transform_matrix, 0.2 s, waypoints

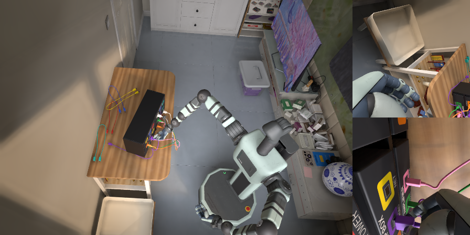R 506 -520 116, 100 -5 0, 0 14 -99, 0, tips 5 38 101, 13 55 106, 5 38 53, -8 36 47. L 466 62 187, 3 -100 8, -50 5 87, 24, tips 12 -21 104, 18 -58 106, 3 -57 105, -10 -58 102. Base. Camera 816 257 1658, -29 -47 -83, -89 46 5
right matrix: -0.052 0.003 0.999 0.506 -0.989 0.142 -0.052 -0.520 -0.142 -0.990 -0.004 0.116; gripper: 0.000; thumb: 0.005 0.038 0.101; index: 0.013 0.055 0.106; middle: 0.005 0.038 0.053; ring: -0.008 0.036 0.047
left matrix: 0.866 -0.498 0.033 0.466 0.068 0.053 -0.996 0.062 0.495 0.865 0.080 0.187; gripper: 0.024; thumb: 0.012 -0.021 0.104; index: 0.018 -0.058 0.106; middle: 0.003 -0.057 0.105; ring: -0.010 -0.058 0.102
base: 0.000 0.000 0.000

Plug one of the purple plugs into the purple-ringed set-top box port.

right matrix: -0.055 0.025 0.998 0.515 -0.990 0.131 -0.058 -0.524 -0.132 -0.991 0.017 0.123; thumb: 0.017 0.065 0.083; index: 0.021 0.014 0.082
left matrix: 0.867 -0.498 0.033 0.467 0.068 0.052 -0.996 0.062 0.494 0.866 0.079 0.187; thumb: 0.013 -0.021 0.104; middle: 0.004 -0.057 0.105
